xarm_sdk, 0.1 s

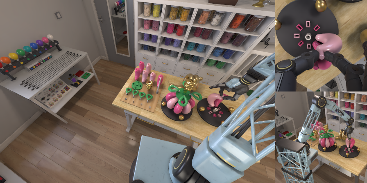R 606 -321 195, 8 4 -100, 82 56 9, 6, tips 0 -15 175, 30 99 175, 0 14 176, -30 99 175. Base. Camera 10 221 849, 59 14 -79, 22 -97 0
arm.set_servo_cartesian([606.4, -320.6, 195.2, 174.7, 0.7, 124.4])
arm.set_gripper_position(32)
arm.move_thumb(0.0, -15.0, 174.7)
arm.move_index(30.3, 99.2, 175.0)
arm.move_middle(0.0, 14.0, 176.3)
arm.move_ring(-30.3, 99.4, 174.9)
base.move(0.0, 0.0, 0.0)

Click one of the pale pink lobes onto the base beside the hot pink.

arm.set_servo_cartesian([606.0, -319.6, 184.1, 175.5, 0.3, 124.4])
arm.set_gripper_position(0)
arm.move_thumb(0.0, -6.0, 171.7)
arm.move_index(30.3, 99.0, 175.1)
arm.move_middle(0.0, -1.0, 171.3)
arm.move_ring(-30.3, 99.3, 175.0)
